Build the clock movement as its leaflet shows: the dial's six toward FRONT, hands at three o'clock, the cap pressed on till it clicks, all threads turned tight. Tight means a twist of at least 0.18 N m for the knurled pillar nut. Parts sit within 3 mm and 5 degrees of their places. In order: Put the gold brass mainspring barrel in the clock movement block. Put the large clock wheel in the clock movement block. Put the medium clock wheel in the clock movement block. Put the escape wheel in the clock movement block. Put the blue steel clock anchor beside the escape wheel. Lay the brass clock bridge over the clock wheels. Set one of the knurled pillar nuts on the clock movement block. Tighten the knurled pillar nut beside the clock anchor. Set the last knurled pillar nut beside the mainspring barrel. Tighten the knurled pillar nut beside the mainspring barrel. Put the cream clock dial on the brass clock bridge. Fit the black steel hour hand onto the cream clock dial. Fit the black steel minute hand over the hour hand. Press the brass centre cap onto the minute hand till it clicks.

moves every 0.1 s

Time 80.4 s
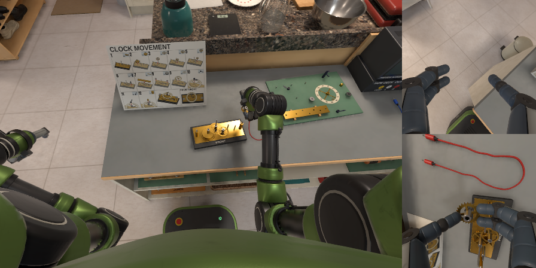C563 R542671366499597523533523408023t500479629i512520631m488519630e550650256 L356642314459584536566500575067t500543645i512459647m488459647e427649249

R450497468490493501500
R459502471489494500500
R472508478489495500500
R484511485491496500500
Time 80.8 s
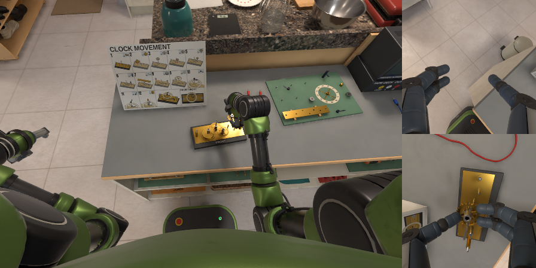C563 R528673356498599511539511409023t500479629i512520631m488519630e549650254 L356642314459584536566500575067t500543645i512459647m488459647e427649249

R493508492494498500500
R498504496
hold
hold
hold
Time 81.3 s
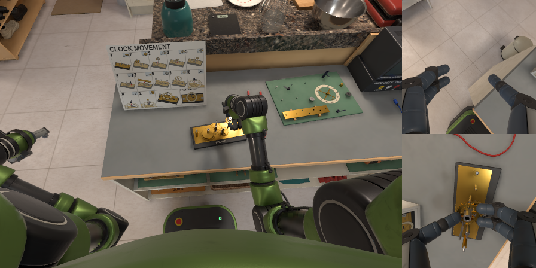C563 R527674355498600507540507409023t500479629i512520631m488519630e549650255 L356642314459584536566500575067t500543645i512459647m488459647e427649249

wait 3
R502500500
hold
R501499499
hold
hold
R501500499501500499500
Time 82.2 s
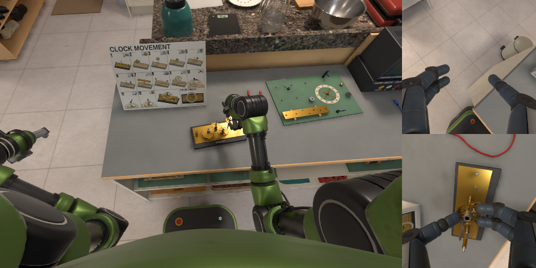C563 R527674355498600507540507409023t500479629i512520631m488519630e549650255 L356642314459584536566500575067t500543645i512459647m488459647e427649249

R500501499501500498500
R500503499
R500505499501500499500
R501506499
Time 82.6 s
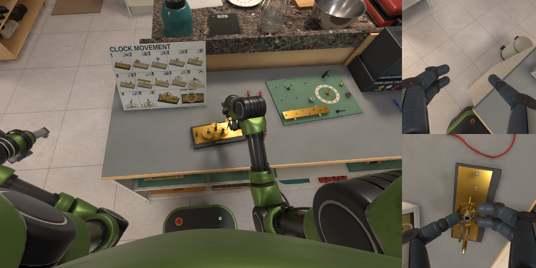C563 R527675355500600508540507409023t500479629i512520631m488519630e549650254 L356642314459584536566500575067t500543645i512459647m488459647e427649249

R501505499
R501504499
hold
hold
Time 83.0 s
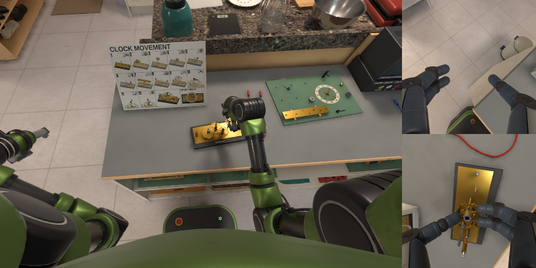C563 R527677355500600509540508409023t500479629i512520631m488519630e549650253 L356642314459584536566500575067t500543645i512459647m488459647e427649249

hold
hold
R501500499
R501503499
R501507499
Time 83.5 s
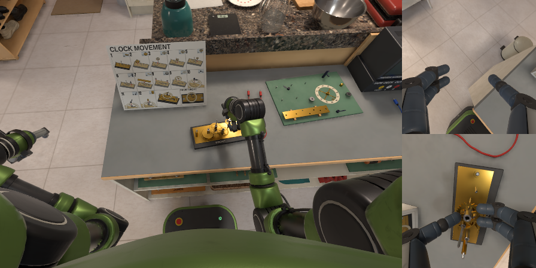C563 R527678355500600509540508409023t500480629i512520631m488519630e549650253 L356642314459584536566500575067t500543645i512459647m488459647e427649249

R501513499
R501517499
R501520499
R501520499
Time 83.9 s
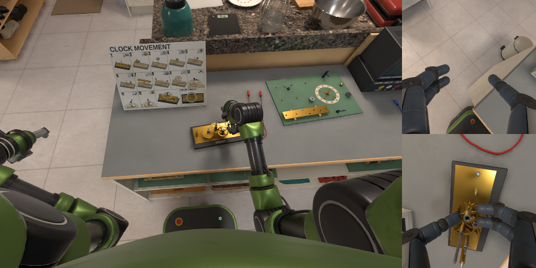C563 R527684355500600508540508409023t500480629i512520631m488519630e550650252 L356642314459584536566500575067t500543645i512459647m488459647e427649249

R501517499t500505497i500497499
R501513499
R501509499
hold
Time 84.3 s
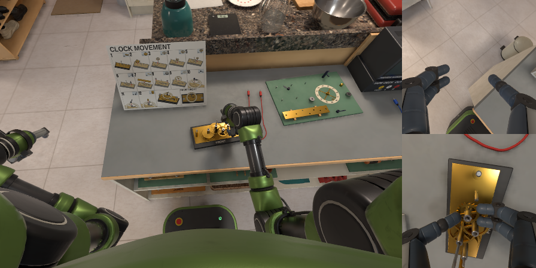C563 R527689355500600509540508409023t500480629i512520631m488519630e550650251 L356642314459584536566500575067t500543645i512459647m488459647e427649249

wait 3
Rt500503499i500499500m500499500
Rt500501500i500499500m500499500
Rt500498500i500502500m500502500
Rt500497500i500503500m500503500
Rt500495500i500505500m500505500
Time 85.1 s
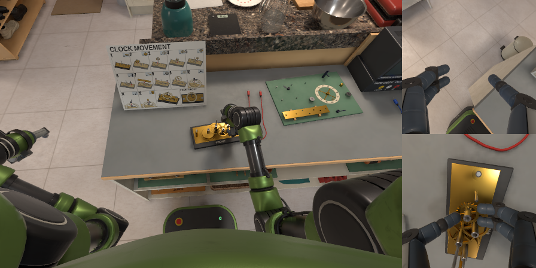C563 R527689355500600509540508409026t500478629i512521631m488520631e550650250 L356642314459584536566500575067t500543645i512459647m488459647e427649249

Rt500492500i500508500m500509500
Rt500492500i500508500m500508500
Rm500506500
hold
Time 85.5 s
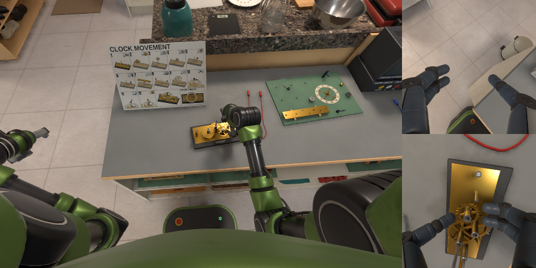C563 R527689355500600509540508409042t500470629i512529631m488529631e550650250 L356642314459584536566500575067t500543645i512459647m488459647e427649249

hold
R501494499
R501485499
R501473501502500500500
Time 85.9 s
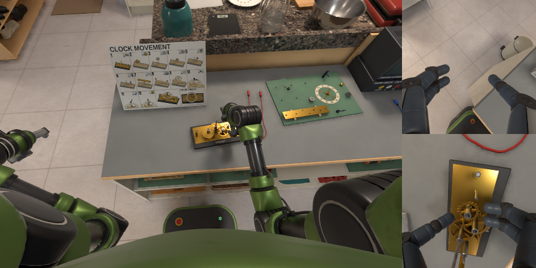C563 R528686355500600509540508409044t500469629i512530631m488530631e550650251 L356642314459584536566500575067t500543645i512459647m488459647e427649249

R502464506505501500500
R506463519510501501500
R511472538515502502500
R517484553518502502500
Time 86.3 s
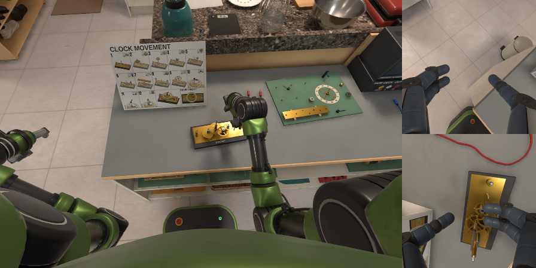C563 R530675364499598522539521410044t500469629i512530631m488530631e549650254 L356642314459584536566500575067t500543645i512459647m488459647e427649249

R520495561520503502500
R521501559519503502500
R519504552517502503500
R516504541514501502500
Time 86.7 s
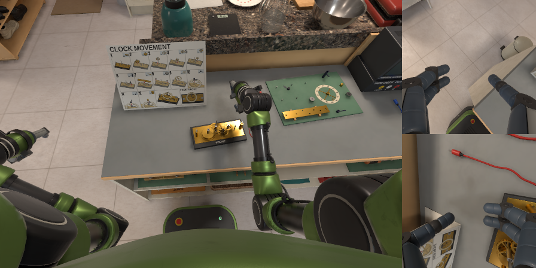C563 R537675385497591542535540416044t500469629i512530631m488530631e549649261 L356642314459584536566500575067t500543645i512459647m488459647e427649249

R513503531511501502500
R509502520508501501500
R505501510
hold
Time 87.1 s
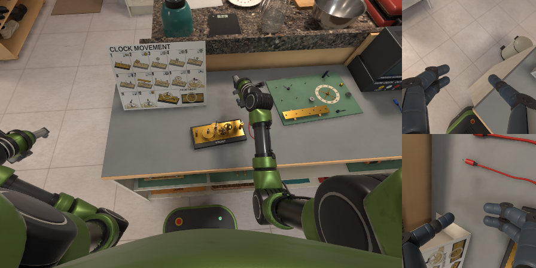C563 R539675392496587549534547419044t500469629i512530631m488530631e550649265 L356642314459584536566500575067t500543645i512459647m488459647e427649249

hold
hold
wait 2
B500498500
B500492500
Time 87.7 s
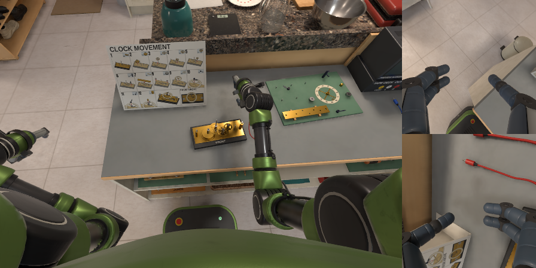C563 R539676392496587550534548419044t500469629i512530631m488530631e550649265 L356642314459584536566500575067t500543645i512459647m488459647e427649249

B500483500
B500473500
B500465501
B500457501
